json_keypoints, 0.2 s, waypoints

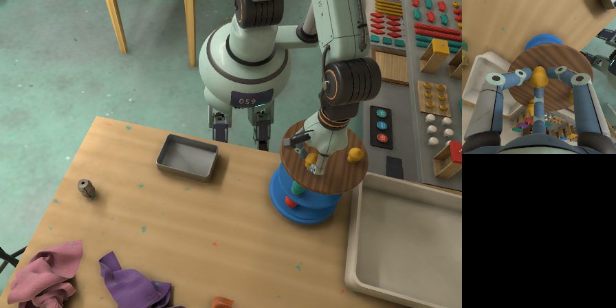R 460 53 298, 1 1 -100, -97 23 -1, 27, tips 0 -22 146, 19 11 146, -19 11 146. Base. Camera 828 -226 962, -51 12 -85, 13 99 6
{"arm": {"points": [459.2, 50.8, 417.6, 483.6, 47.1, 297.8, 437.4, 58.0, 297.5], "thumb": [0.0, -21.9, 145.9], "index": [19.0, 10.9, 145.8], "middle": [-18.6, 10.6, 146.1]}, "base": [0.0, 0.0, 0.000]}

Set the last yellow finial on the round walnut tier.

{"arm": {"points": [458.1, 50.6, 416.4, 475.0, 48.7, 296.5, 443.8, 56.1, 296.3], "thumb": [0.0, -16.0, 143.4], "index": [13.3, 7.8, 143.6], "middle": [-12.3, 5.8, 143.1]}, "base": [-0.5, 0.3, 0.000]}
